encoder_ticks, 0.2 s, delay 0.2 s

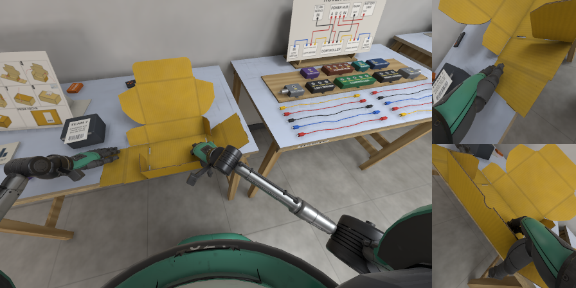R joints 15 22 -48 110 7 -60 23, 412 19 791, 9 5 -99, 85 52 11, 96, tips 16 -8 123, 21 106 124, 5 103 125, -12 107 122, -28 104 102. L joints -12 45 9 103 54 -59 -18, 405 397 777, -10 4 -99, -95 31 11, 31, tips 55 -104 74, 27 -144 96, 4 -156 99, -18 -145 97, -40 -123 85. Torso joints 292. Base. Head -5 50. Camera 108 -7 1337, 58 -6 -81, -9 -100 1
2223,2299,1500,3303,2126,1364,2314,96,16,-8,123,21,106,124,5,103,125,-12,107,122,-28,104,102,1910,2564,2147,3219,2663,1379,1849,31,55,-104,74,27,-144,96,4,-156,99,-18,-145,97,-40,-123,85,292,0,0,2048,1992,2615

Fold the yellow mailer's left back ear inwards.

2229,2295,1499,3295,2136,1350,2311,95,15,-8,123,21,106,124,4,98,127,-12,107,122,-28,104,103,1879,2557,2162,3242,2646,1380,1876,27,55,-104,74,27,-143,97,5,-149,106,-18,-145,97,-40,-123,86,292,0,0,2048,1992,2615
